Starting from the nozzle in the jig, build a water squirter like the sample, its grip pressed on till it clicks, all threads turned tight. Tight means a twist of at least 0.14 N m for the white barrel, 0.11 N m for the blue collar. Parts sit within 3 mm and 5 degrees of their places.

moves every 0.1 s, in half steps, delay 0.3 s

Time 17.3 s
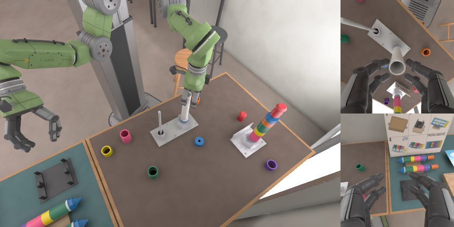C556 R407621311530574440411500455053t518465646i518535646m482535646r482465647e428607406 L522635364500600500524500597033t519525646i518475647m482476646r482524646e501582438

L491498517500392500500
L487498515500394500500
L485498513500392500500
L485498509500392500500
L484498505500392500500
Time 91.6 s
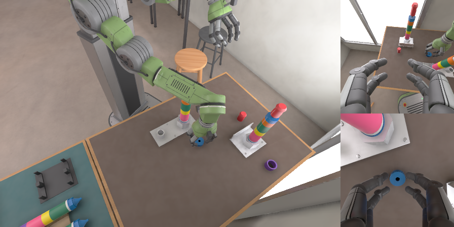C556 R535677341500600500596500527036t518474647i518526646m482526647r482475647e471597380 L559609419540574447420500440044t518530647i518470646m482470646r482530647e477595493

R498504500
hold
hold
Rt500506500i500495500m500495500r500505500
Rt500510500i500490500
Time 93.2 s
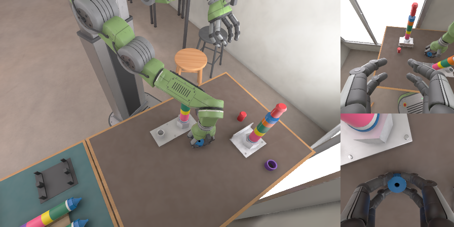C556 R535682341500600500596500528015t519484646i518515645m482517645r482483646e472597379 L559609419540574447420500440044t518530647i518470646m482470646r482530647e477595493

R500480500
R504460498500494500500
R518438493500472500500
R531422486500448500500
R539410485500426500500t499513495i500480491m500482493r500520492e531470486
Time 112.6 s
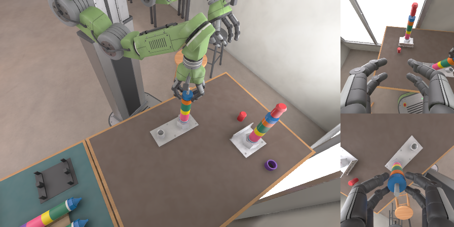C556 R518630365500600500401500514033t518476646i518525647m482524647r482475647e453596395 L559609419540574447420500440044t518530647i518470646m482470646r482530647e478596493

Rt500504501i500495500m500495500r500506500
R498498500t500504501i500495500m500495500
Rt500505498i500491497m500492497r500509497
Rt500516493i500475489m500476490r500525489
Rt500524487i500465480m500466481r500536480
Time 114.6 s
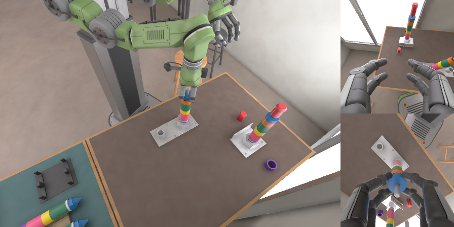C556 R518631365500600500526500597019t519483645i518517646m482515645r482484646e450585397 L559609419540574447420500440044t518530647i518470646m482470646r482530647e478596493

R498500502500614500500e500504500 Le496492502
R498500502500614500500
R498500502500614500500e500498500
R498500500500614500500e500504500
R498500500500614500500e502504500 Le498498500
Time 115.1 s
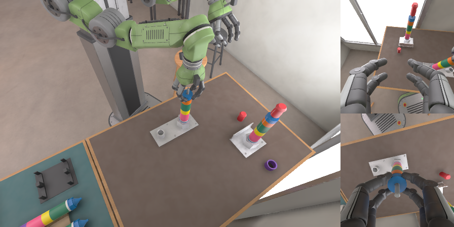C556 R518631365500600500597500526019t519483645i518517646m482515645r482484646e449584397 L559609419540574447420500440044t518530647i518470646m482470646r482530647e478596493

R498500500500614500500e500502500
R498500502500616500500e500502500
R498500502500614500500t499519491i501472486m501475488r501528486
R498500502500614500500e500496500
R498500502500614500500i501471486m501475488r501528486e500506500 Le498494500
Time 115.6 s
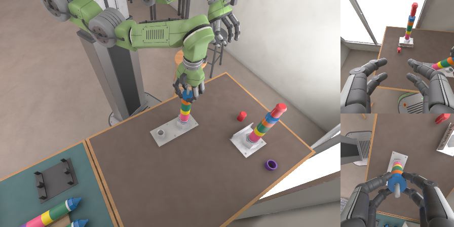C556 R518631365500600500571500430019t519483645i518517646m482515645r482484646e449584397 L559609419540574447420500440044t518530647i518470646m482470646r482530647e477596493

R498500502500614500500i501471486m501474488r501528486e500504500
R498500500500616500500i501471486m501474488r501528486e500502500
R498500500500616500500i501471486m501474488r501528486
R498500500500606500500t499515494i501478490m501480491r501522490
R498500502500566500500t500505498i500492497m500493497r500508497
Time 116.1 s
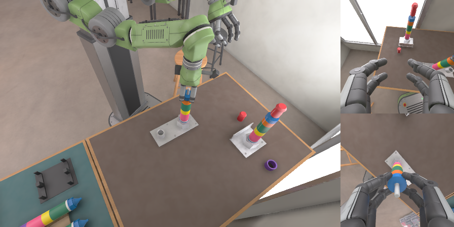C556 R518631365500600500475500403018t519483645i518517646m482516645r482484646e449584397 L559609419540574447420500440044t518530647i518470646m482470646r482530647e477595493

R498500502500526500500t500499500i500501500m500501500r500499500
Rt500499500r500499500
Rt500498500i500501500m500501500r500499500
Rt500498500i500501500m500501500r500499500
Rt500496500i500503500m500503500r500497500
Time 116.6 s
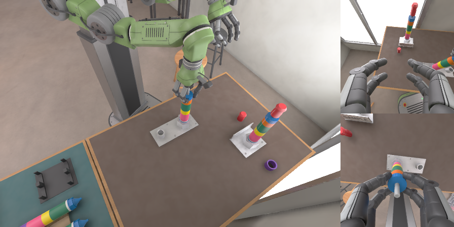C556 R518631365500600500423500436022t520481646i518519646m482518646r482482646e449581397 L559609419540574447420500440044t518530647i518470646m482470646r482530647e477595493

Ri500503500m500503500r500497500
R498500500t500498500i500503500m500503500r500497500
Rt500501500i500501500m500501500
Rt499500500i500501500m500502500r500497500
Rm500503500r500497500
Rt499498500i500501500
Rt500498501m500502501
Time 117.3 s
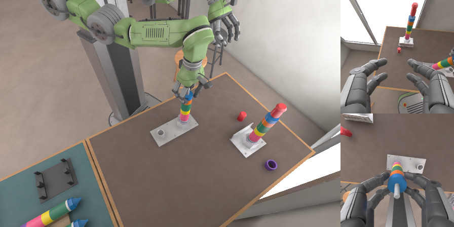C556 R518631365500600500423500436030t520477646i518523646m482521646r482478646e449581397 L559609419540574447420500440044t518530647i518470646m482470646r482530647e477595493

hold
R498498500500494500500m500501501
R498498500500460500500e502514500 Le500498500
R498498502500424500500
R498498502500406500500
R498498500500402498500
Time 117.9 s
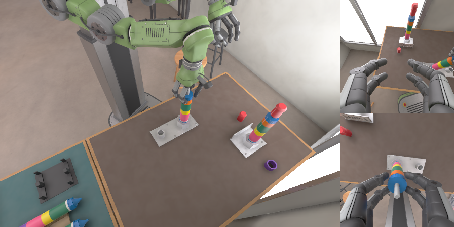C556 R518631365500600500425500434033t519475647i518524646m482525647r482476646e449581397 L559609419540574447420500440044t518530647i518470646m482470646r482530647e477595493

R498500500500402498500
R498498500500402500500
R498498502500402500500
R498498502500402500500
R498498500500402500500
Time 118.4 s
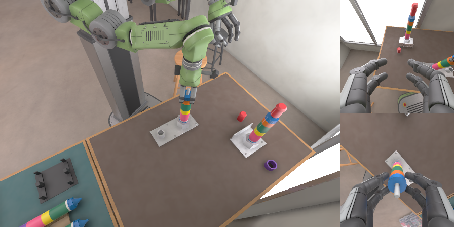C556 R518631365500600500495500400033t519475647i518524646m482525647r482476646e449586397 L559609419540574447420500440044t518530647i518470646m482470646r482530647e477595493

R498498500500402500500
R498498500500402500500
R498498502500402500500e500500500
R498498502500402500500e498492500 Le502504498
R498498502500410500500t500503500i500498500m500497500r500502500
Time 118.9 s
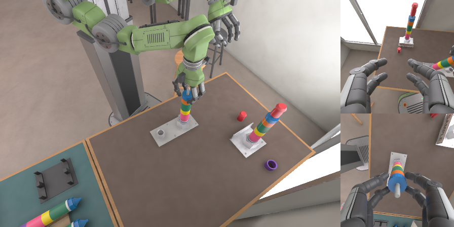C556 R518631365500600500575500434033t519475647i518524646m482525647r482476646e450589396 L559609419540574447420500440044t518530647i518470646m482470646r482530647e477595493

R498500500500442500500t500505500i500496500m500495500r500504500
Rt500505500m500495500r500504500
Rt500505500i500496500m500494500r500504500
Rt500505500i500496500m500495500r500504500
Rt499500500m500499500r500504501
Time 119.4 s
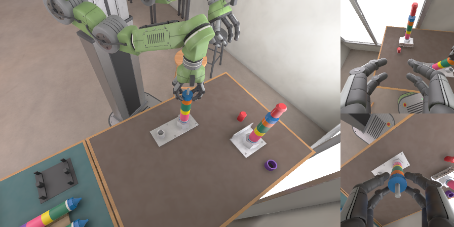C556 R518631365500600500600500506030t519477647i518523646m482523647r482477646e451589396 L559609419541574447420500440044t518530647i518470646m482470646r482530647e477596493

Rt500504499i500496499m500494498r500504499
Rt500510496i500488496m500486495r500512496
Rt500515494i500482493m500480492r500517492
R498498502t500511496i500486495m500484494r500513495
R498498502500504500500m500486494
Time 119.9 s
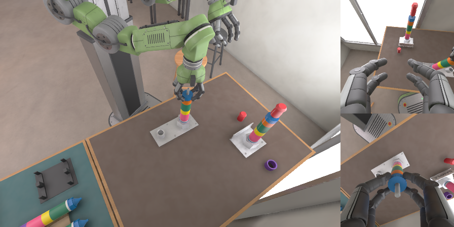C556 R518631365500600500600500507023t519481647i518520646m482519647r482481647e451589396 L559609419540574447420500440044t518530647i518470646m482470646r482530647e477595493

R498500502500534500500
R498502500500566500500m500486495
R498502500500582500500
R498500502500584500500t499511495i500485494m500485494r500514494
R498500502500584500500t499513495i500483493m500482493r500516493
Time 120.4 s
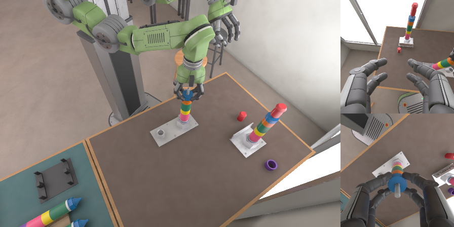C556 R518631365500600500600500490020t519482646i518518646m482517646r482483646e451589396 L559609419540574447420500440044t518530647i518470646m482470646r482530647e477595493

R498502502500584500500t499514494i500481492m500480492r500518492
R498500500498584500500e496490502
R496500502498584500500e498498502
R498500502500584500500m500481492e498500500
R498500500500586500500t499509497i500488496m500487495r500511496e500500500
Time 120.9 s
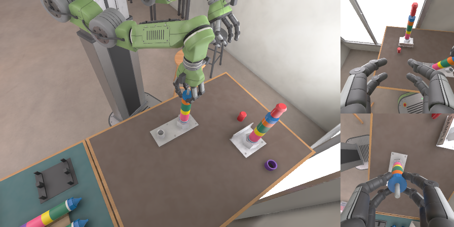C556 R518631365500600500565500424019t519483646i518518645m482517646r482483645e450584397 L559609419540574447420500440044t518530647i518470646m482470646r482530647e477595493

R498500500500586500500t500510496i500486495m500485494r500513495e500500500
R498500500500580500500t500512495i500484494m500483493r500515494e498500500
R498500500500550500500t500514495i500482493m500480492r500517493
R498500500500520500500
Rm500481492
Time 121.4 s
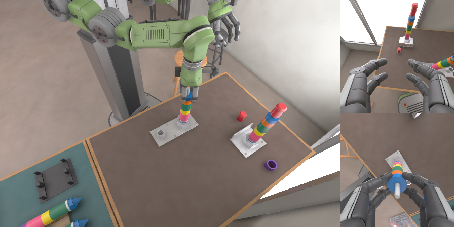C556 R518631365500600500494500400018t519483646i518517645m482517646r482483645e449583397 L559609419540574447420500440044t518530647i518470646m482470646r482530647e477595493

hold
Rt499510496i500488495m500486494r500513495
Rt500503499i500496499m500495499r500504499
Rt500499500i500501500m500501500r500499500
Rt500499500i500501500m500501500
R498500502t500499500i500502500m500501500r500498500
Rt500498500i500502500m500502500r500498500
Rt500495500i500505500m500505500r500495500
Rt500494500i500507501m500507500r500493501
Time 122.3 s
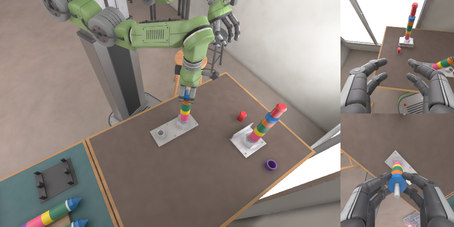C556 R518631365500600500479500402021t519481646i518518645m482518646r482482646e449583397 L559609419540574447420500440044t518530647i518470646m482470646r482530647e477595493

Ri500507501
Rt499498500i500503501m500503500r500497501
hold
hold
R498478500i500499500e502500500 L509508485504500504500
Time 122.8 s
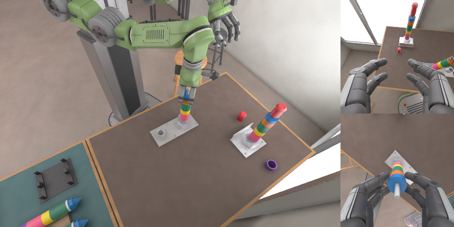C556 R518632365500600500479500402033t519475646i518525646m482525646r482476646e449583397 L559609419540574447420500440044t518530647i518470646m482470646r482530647e477595493

R498456500498500498500e502496498 L522522466509500507500
R498436498498500494500e504494498 L536534443517498511500
R496424494497500490500e500492498 L545542431523498516500
R490414477497502482500e490490497 L545542427527500520500e596486413
R483410459494502476500 L541540431529500520500e592476408
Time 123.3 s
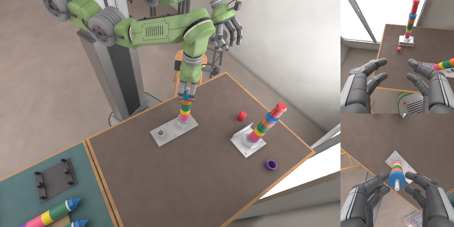C556 R518626365501600499479500402034t518475646i518525646m482525646r482475647e450583397 L562612414538578450420500440044t518530647i518470646m482470646r482530647e482595490

R474422438494502472500 L538540433529498520500e586470408
R470436420492502468500 L536538435527498520500
R470456408492502466500 L538542437528500522500
R474464406492502466500 L540544435528500522500
R478464415492502468500 L540546439523500520500
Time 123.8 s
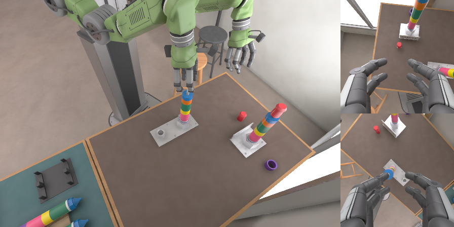C556 R515604354521598495477500403034t518475646i518525646m482525646r482475647e446581396 L574625396522594473421501439044t518530647i518470646m482470646r482530647e506590468

R483460427492502470500 L536546443519500517500
R481456431492502470500 L529544454515500513500
R473450426492502470500 L522540466511500509500
R464452418492502470500 L513530481506500506500
R456464413492502472500 L504516494
